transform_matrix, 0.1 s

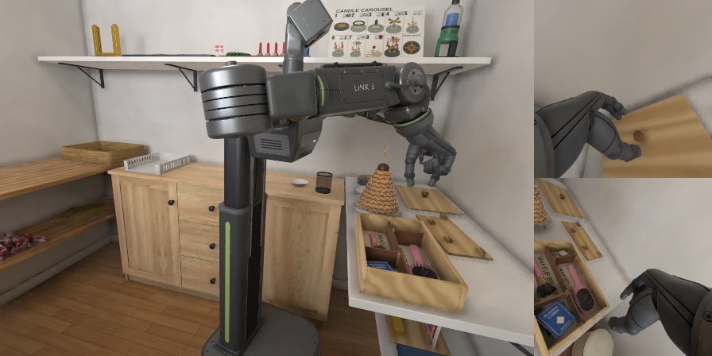R 435 -223 281, -1 1 -100, 83 56 0, 21, tips 12 16 104, 12 62 105, 5 37 62, -8 34 55, -18 33 50. L 518 535 198, 0 0 -100, -84 -54 0, 52, tips 12 -7 105, 20 -72 106, 5 -71 105, -9 -34 55, -18 -33 50. Base. Camera 377 -831 422, -41 87 -27, 90 44 4
right matrix: -0.558 0.830 -0.006 0.435 0.830 0.558 0.005 -0.223 0.008 -0.002 -1.000 0.281; gripper: 0.021; thumb: 0.012 0.016 0.104; index: 0.012 0.062 0.105; middle: 0.005 0.037 0.062; ring: -0.008 0.034 0.055; little: -0.018 0.033 0.050
left matrix: 0.540 -0.842 -0.001 0.518 -0.842 -0.540 -0.005 0.535 0.003 0.003 -1.000 0.198; gripper: 0.052; thumb: 0.012 -0.007 0.105; index: 0.020 -0.072 0.106; middle: 0.005 -0.071 0.105; ring: -0.009 -0.034 0.055; little: -0.018 -0.033 0.050
base: 0.000 0.000 0.000

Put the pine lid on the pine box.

right matrix: -0.559 0.829 -0.006 0.435 0.829 0.559 0.007 -0.223 0.009 -0.001 -1.000 0.281; thumb: 0.012 0.016 0.105; ring: -0.008 0.034 0.056; little: -0.018 0.033 0.049
left matrix: 0.788 -0.616 -0.008 0.533 -0.616 -0.788 0.005 0.587 -0.010 0.001 -1.000 0.196; middle: 0.005 -0.072 0.105
